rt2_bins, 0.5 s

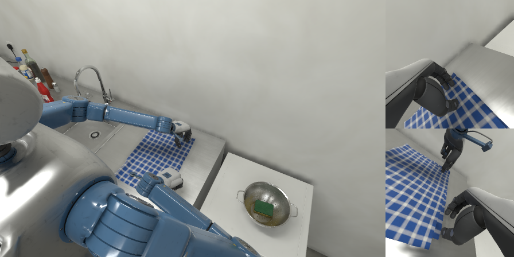R 458 -96 101, 4 0 -100, 98 -17 3, 40, tips 21 36 177, 33 97 178, 9 97 178, -14 57 94, -30 56 85. L 765 -17 107, 2 -1 -100, -98 17 -2, 40, tips 21 -36 177, 33 -97 178, 9 -97 178, -14 -57 94, -30 -56 85. Camera -10 -437 1149, 63 29 -72, 45 -89 3

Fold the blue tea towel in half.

0 125 131 110 128 128 128 180 128 128 128 128 128 128 128 128 128 128 128 128 128 128 128 129 128 110 128 128 128 180 128 128 128 128 128 128 128 128 128 128 128 128 128 128 128
